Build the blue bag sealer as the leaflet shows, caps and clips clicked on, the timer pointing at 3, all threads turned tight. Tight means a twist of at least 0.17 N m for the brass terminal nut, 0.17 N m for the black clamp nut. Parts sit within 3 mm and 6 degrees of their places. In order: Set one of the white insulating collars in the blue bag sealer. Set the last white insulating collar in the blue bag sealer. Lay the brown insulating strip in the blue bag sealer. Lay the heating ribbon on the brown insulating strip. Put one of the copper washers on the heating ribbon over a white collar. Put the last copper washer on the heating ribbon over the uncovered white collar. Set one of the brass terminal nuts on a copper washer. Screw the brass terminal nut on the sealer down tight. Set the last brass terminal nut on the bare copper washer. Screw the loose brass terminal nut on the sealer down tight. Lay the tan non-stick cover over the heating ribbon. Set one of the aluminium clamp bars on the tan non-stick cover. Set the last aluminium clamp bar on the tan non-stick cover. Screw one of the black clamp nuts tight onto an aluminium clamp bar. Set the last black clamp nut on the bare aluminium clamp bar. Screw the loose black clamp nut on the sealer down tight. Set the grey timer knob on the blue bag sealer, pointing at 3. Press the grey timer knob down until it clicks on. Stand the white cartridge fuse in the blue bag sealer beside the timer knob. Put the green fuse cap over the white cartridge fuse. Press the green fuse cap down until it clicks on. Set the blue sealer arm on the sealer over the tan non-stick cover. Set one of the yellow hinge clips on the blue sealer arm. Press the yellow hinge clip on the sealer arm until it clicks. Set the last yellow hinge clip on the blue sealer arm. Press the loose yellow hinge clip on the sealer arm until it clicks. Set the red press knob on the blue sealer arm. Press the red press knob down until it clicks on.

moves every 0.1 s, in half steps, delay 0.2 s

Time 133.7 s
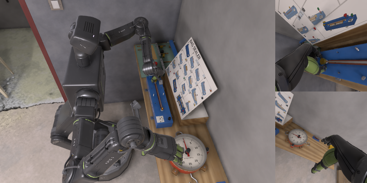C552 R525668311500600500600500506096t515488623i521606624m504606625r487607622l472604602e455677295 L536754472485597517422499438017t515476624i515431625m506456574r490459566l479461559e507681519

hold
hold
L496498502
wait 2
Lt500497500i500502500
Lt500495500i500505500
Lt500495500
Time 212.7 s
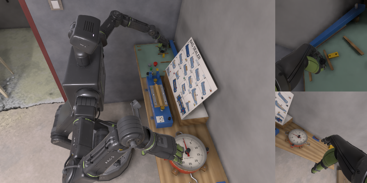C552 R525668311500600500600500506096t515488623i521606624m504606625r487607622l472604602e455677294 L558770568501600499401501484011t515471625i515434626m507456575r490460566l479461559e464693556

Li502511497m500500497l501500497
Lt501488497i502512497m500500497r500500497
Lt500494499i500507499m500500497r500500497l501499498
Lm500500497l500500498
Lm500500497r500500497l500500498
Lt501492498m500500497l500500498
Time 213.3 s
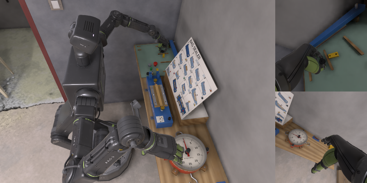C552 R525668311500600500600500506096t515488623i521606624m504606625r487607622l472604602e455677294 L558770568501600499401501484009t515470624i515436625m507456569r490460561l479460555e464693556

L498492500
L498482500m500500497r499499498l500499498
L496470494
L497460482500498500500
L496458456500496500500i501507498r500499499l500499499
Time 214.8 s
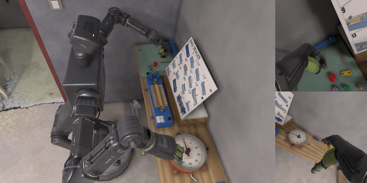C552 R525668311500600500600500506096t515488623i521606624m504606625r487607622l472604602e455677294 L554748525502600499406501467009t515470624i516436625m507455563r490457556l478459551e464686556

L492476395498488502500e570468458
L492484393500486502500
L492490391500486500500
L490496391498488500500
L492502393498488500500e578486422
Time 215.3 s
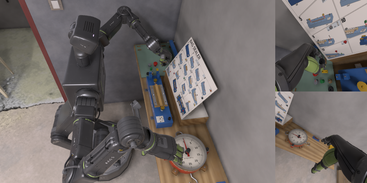C552 R525668311500600500600500506096t515488623i521606624m504606625r487607622l472604602e455677294 L552742493501600499411501454008t515469624i515436625m507455563r490457556l478459551e487678542

L492506393500486500500e577488414
L492506393500486500500e573496402
L492508393498488500500e562492399
L492506397498488500500e552490395
L491508411500490500500
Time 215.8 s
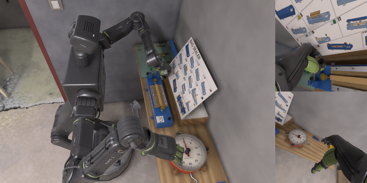C552 R525668311500600500600500506096t515488623i521606624m504606625r487607622l472604602e455677294 L550743466501600499417501444008t515469624i515436625m507455563r490457556l478459551e504676523

L494508434500494500500
L496516462498496500500
L497522488t502487496i502514495m500500499
L496522500t501492498i501509497
Lt501494499i501507498
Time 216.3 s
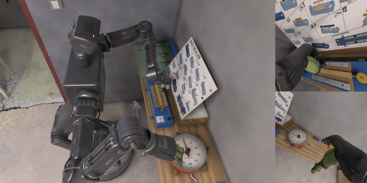C552 R525668311500600500600500506096t515488623i521606624m504606625r487607622l472604602e455677294 L549746444501600499422500438008t515469624i515436625m507455563r490457556l478459551e514677502

L498500502
Lt501492498m499500501
hold
hold
L500502504
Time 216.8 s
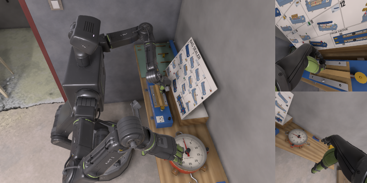C552 R525668311500600500600500506096t515488623i521606624m504606625r487607622l472604602e455677294 L548749444501600498422500438010t515471624i515436625m507455563r490457556l478459551e514679501

L500504504
hold
hold
hold
L496498502
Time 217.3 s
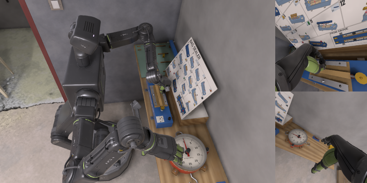C552 R525668311500600500600500506096t515488623i521606624m504606625r487607622l472604602e455677294 L549750444501600498422500438009t515470624i515436625m506455563r490457556l478459551e514679502

hold
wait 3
L498502502
L496506504
L496510504
L498512502
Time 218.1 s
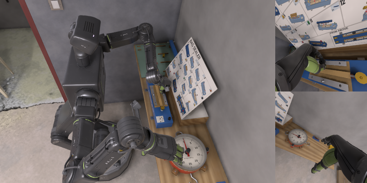C552 R525668311500600500600500506096t515488623i521606624m504606625r487607622l472604602e455677294 L548751444501600498422500438009t515470624i515436625m506455563r490457556l478459551e514680502

L498512502
L498508502
L498504502
hold
hold
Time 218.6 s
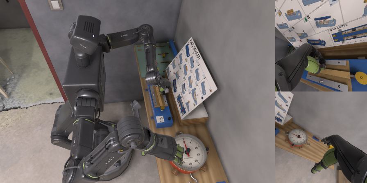C552 R525668311500600500600500506096t515488623i521606624m504606625r487607622l472604602e455677294 L548754444501600498422500438009t516470624i516435625m506455563r490457556l478459551e515682501

hold
hold
Lt500496499i500504499
Lt500499500i500500501
Lt500502500i500498500
Lt500502500
Li500499499
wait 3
L471496508502490500500t500501500i500501500m500501502r500501501l500501501e500492494
L454494507502482500500i500500501m500501505r500501504l501502503
L489494475500486500500i500501500m500501505r500501504
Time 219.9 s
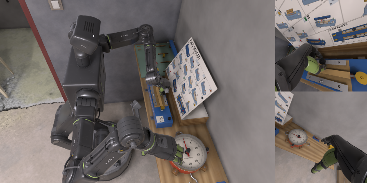C552 R525668311500600500600500506096t515488623i521606624m504606625r487607622l472604602e455677294 L548754445501600498423500437013t516472624i515432625m506455563r490457556l478459551e515681501

L541496450t500501500i500503500m500501503r500501504
L563498475m500500502l500500501
L551500521500502500500i502511498l500500501
L503498560i501503499m500500502r500500502l500500503e487488553
L452496567i500500499m500501503l500500503
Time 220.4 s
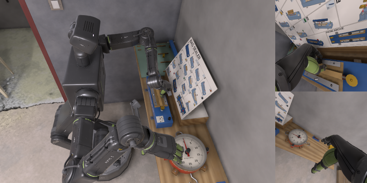C552 R525668311500600500600500506096t515488623i521606624m504606625r487607622l472604602e455677295 L552753441501600500428500431014t516473624i515432626m506456569r490459561l479461554e516683496

L432496530t495500500i499498501m500501503r500500502
L445498485t490493499m500500502r500500502l500500502
L497498442t497497499m500499502
L546500434r500500502
L564500471i501504499m500499502l501500501e506500470
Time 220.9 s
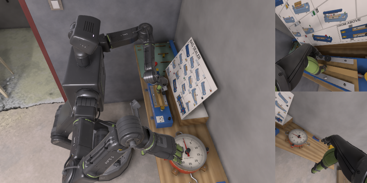C552 R525667312501600500600499506096t515488623i521606624m504606625r487607622l472604602e455677294 L543753448502600499428501431015t515475624i515432626m506457572r490459564l478461558e515681502

L549500523i502509498m500500501
L499496562i500503499
L450496569t500500501i500501500
L432498530i500499500
L447500485t491492499
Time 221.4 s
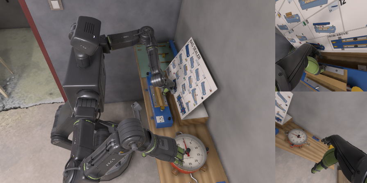C552 R526668310500600501600500506096t515488623i521606624m504606625r487607622l472604602e455677295 L553753445501600499428500431014t519475624i515433625m506457574r490459566l479461559e515682500

L497500442t498497499e517504437
L546500434e516502433
L564498471i501503500
L547500523t501501500i501509499
L498496564i500503500
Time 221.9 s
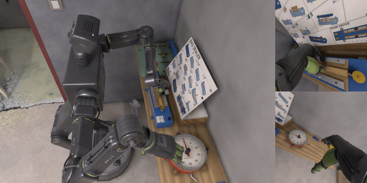C552 R525668311500600500600500506096t515488623i521606624m504606625r487607622l472604602e455677295 L549754440501600500428500431016t514473624i515429625m506457574r490459566l479461559e516682494

L450496571i500501500
L432498530t496499500
L447500483t490492499e507498476
L497500440t497496500e517502437
L546500432t500499500e516506431
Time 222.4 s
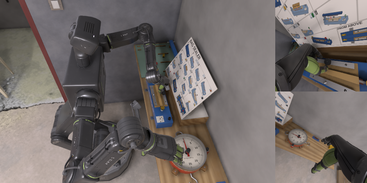C552 R525667312501600500600499506096t515488623i521606624m504606625r487607622l472604602e455677294 L544753449501600499428500431016t516476625i515433625m506457574r490459566l479461559e515681502

L564500471e506504472
L549500523i501509499
L498496564i500502500
L448496571
L432498530
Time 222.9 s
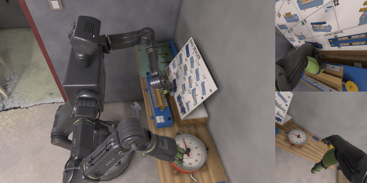C552 R526668310500600501600500506096t515488623i521606624m504606625r487607622l472604602e455677294 L554754442501600500428500431014t515474624i515432625m506457574r490459566l479461559e516682496

L447498483t490492499
L497498442t497497499e515500441
L546500434t500499500
L564498471
L549500523i502509499
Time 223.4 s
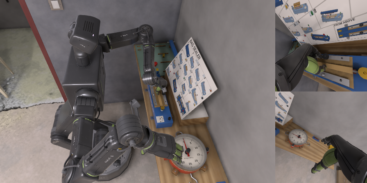C552 R525667312501600500600499506096t515488623i521606624m504606625r487607622l472604602e455677295 L544753445501600500428501430015t514474624i514430626m506457574r490459566l479461559e515682498

L500498564i500502499
L450496569
L432498528e493490526
L445500485e505492480
L497498444t497497499
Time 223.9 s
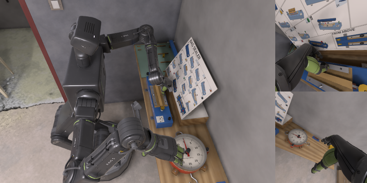C552 R525668311500600500600500506096t515488623i521606624m504606625r487607622l472604602e455677294 L549753448501600499427500431021t525481625i515433625m506457574r490459566l479461559e514682503

L546500434
L564498471i501503500
L547500523i501509499
L498498564i500502500
L454496574e480484569
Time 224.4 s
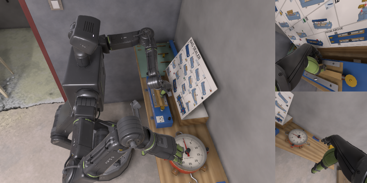C552 R525668311500600500600500506096t515488623i521606624m504606625r487607622l472604602e455677295 L551754440501600500428501431015t515474624i515431625m506457574r490459566l479461559e516683494

L455496552
L480498529t490491499
hold
Lt500499500
hold
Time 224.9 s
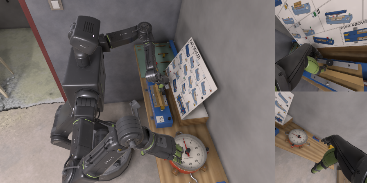C552 R524667311501600500600499506096t515488623i521606624m504606625r487607622l472604602e455677295 L547753452501600499428501431015t515475624i515433625m506457574r490459566l479461559e513681506

hold
L473500478
L460500456
L497500438
L546500436
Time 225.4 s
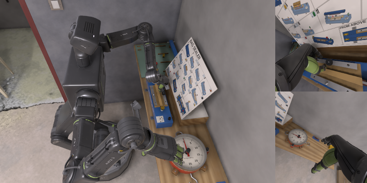C552 R525668311500600500600500506096t515488623i521606624m504606625r487607622l472604602e455677295 L544754449501600500428500431014t515474624i515432625m506457574r490459566l479461559e515681501

L564498471
L549500523i502510499e497496516
L500498564i500503500e487488557
L450496569i500501500e482488567
L432498530e493498526
